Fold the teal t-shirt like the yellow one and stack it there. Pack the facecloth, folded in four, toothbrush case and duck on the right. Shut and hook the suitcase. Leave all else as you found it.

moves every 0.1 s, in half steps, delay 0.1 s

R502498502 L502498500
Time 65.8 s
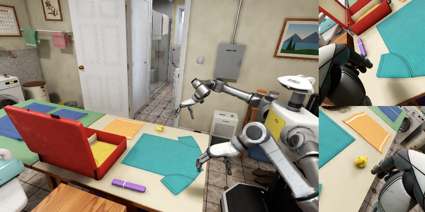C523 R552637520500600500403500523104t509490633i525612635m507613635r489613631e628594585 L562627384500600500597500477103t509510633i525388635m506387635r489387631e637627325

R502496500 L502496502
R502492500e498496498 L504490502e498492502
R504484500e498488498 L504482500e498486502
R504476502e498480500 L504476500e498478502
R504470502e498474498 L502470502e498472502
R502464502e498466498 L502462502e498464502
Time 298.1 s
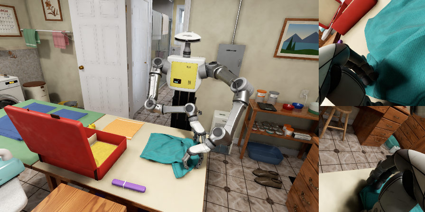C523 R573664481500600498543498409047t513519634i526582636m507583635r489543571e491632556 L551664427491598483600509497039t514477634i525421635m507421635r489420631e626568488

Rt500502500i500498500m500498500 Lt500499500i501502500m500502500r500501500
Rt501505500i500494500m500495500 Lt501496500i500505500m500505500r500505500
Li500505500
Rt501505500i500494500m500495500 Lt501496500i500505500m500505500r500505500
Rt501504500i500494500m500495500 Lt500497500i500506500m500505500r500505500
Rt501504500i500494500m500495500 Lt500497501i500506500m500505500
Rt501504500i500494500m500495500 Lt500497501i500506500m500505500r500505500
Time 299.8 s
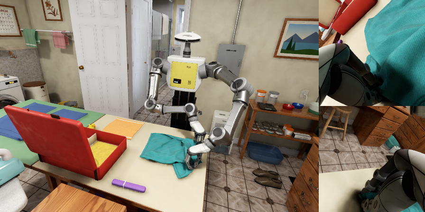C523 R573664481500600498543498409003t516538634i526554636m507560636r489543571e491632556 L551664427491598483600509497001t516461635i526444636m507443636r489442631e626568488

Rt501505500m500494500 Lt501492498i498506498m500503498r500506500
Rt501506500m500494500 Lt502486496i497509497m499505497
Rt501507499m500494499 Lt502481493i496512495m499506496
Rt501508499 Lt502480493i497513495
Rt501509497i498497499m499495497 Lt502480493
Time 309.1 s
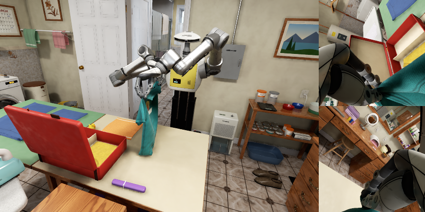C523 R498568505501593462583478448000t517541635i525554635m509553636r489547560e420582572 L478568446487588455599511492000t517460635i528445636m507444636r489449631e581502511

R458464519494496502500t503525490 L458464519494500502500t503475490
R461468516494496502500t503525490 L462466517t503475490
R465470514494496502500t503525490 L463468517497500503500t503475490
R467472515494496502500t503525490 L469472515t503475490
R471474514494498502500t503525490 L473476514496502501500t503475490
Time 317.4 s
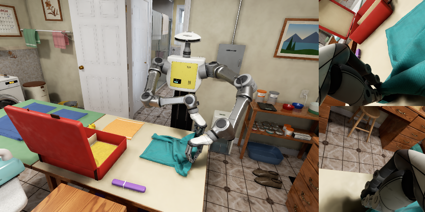C523 R568647480491599511565514425000t517541635i525554635m509553637r489547560e484613541 L548648421482596476598517494000t517459636i528445636m507444636r489449631e630563488

Rt503525490 Lt503475490
Rt503525490 Lt503475490
Rt503525490 Lt503475491
Rt503525490 Lt503475491
Rt503525490 Lt503475491
Rt503525490 Lt503475490
R504504501500502500500t503525490 L503498501t503475490
R512508498t503525490 L508500499t503475490
R520514495501502502500t503525490 L514500497t503475490
R523516494501504502500t503525490 L518500496t503475490
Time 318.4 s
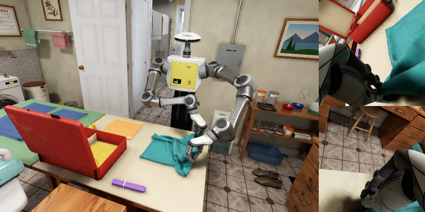C523 R570649480491599511564514425000t517541635i525554635m509553637r489547560e486613541 L549648420482596476598517494000t517459635i528445636m506444637r489449631e631563488

R528520495t503525490 L520500495t503475490
R530520494500504500500t503525490 L520502497t503475490
R532522493500504500500t503525490 L520502497t503475490
R531522492500504500500t503525490 L521502495t503475490
R533522491501504502500t503525490e535490492 L521502495t503475490
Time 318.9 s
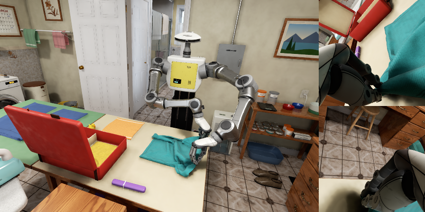C523 R578655477490599513561516423000t517541635i525554635m509553637r489547560e495614540 L555649418482596476598517494000t517459635i528445636m506444637r489449631e633564489

R533522493501504502500t503525490e529478486 L521502495t503475490
R529520492500504500500t503525490e521470482 L520502495t503475490
R525518493500504500500t503525490e519470483 L518500496t503475491
R521514495500504500500t503525490e518472485 L514500497t503475491
R518510498t503525490e518480490 L513498500t503475490
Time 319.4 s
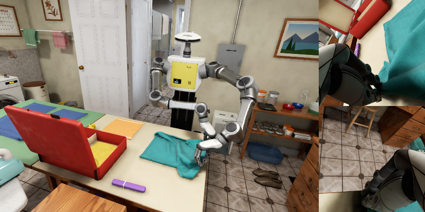C523 R585660475489598514558518421000t517541635i525554635m509553637r489547560e501608536 L559650417482596476598517494000t517459635i528445636m506444637r489449631e634566489

R509506501t503525490e511490494 L507498502t503475490
R503502503t503525490 Lt503475490
Rt503525490 Lt503475490
Rt503525490 Lt503475490
Rt503525490 Lt503475490
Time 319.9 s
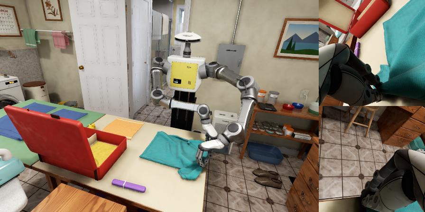C523 R587662474490598514558517420000t517541635i525554635m509553637r489547560e502606535 L561650416482596476598517494000t517459635i528445636m506444637r489449631e635566490

Rt503525490 Lt503475490
Rt503525490 L499496503t503475490
Rt503525490 L496496501t503475491
Rt503525490 Lt503475491
Rt503525490 L497498503t503475490
Rt503525490 Lt503475490
Rt503525490 Lt503475490
Rt502522492i498491497m497491495r500499501 Lt503475490
Rt500506497i500504501m498504498r500498504 Lt503475490
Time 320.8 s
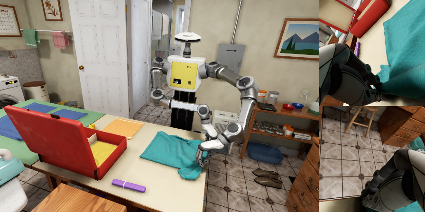C523 R587662474490598514558517420000t517541635i526554636m509554637r489547560e502606535 L560650416482596476598517494000t517459635i528445636m506444637r489449631e634566489

Rt497486499i501518501m501522499r500499505 Lt503475490
Rt496476499i500524500m499527499r500497508 Lt503475490
Rt496475500i500524499m499523500r500498508 Lt503475491
Rt498487499i499516498m498512499 Lt503475491
Rm500504500 Lt503475490
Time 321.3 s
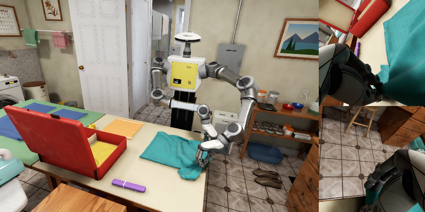C523 R587662475490598514558517420044t513519634i526579636m507581635r489543570e502606535 L560650416482596476598517494000t517459635i528445636m506444637r489449631e634566489

Lt503475490
Lt503475490
Lt503475490
Lt503475490
Lt503475490
Lt503475490
Lt503475490
Lt503475491
Lt503475491
Lt503475490
Lt503475490
Lt503475490
Lt503475490
Lt503475490
Lt503475490
Lt503475490
Lt503475490
Lt503475490
R499494503 Lt503475491
R499486503497502499500e496488495 Lt503475491
R499478504497502497500e489480491 Lt503475490
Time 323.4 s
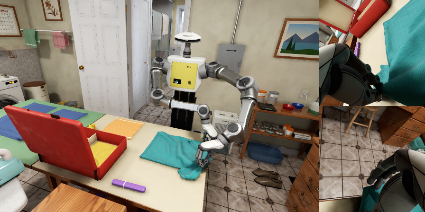C523 R587661474490599514558517420049t513518633i525583635m507583635r489543571e502606535 L560650416482596476598517494000t517459636i528445636m506444637r489449631e634566489

R498472505497500497500e485476488 Lt503475490
R498468505497500497500e486478490 Lt503475490
R500466506494500496500e487484492 Lt503475490
R500466506494500496500e488490496 Lt503475490
R498468507495498498500 Lt503475490
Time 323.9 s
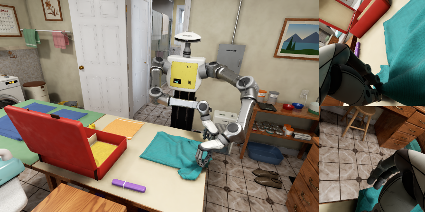C523 R587654475493599510558512419049t513518634i525583635m507583635r489543571e497601533 L560650416482596476598517494000t517459635i528445636m506444637r489449631e634566489

R500470506497500497500 Lt503475490
R500474506497500497500 Lt503475490
R499482504 Lt503475491
Lt503475491
R499496503 Lt503475490
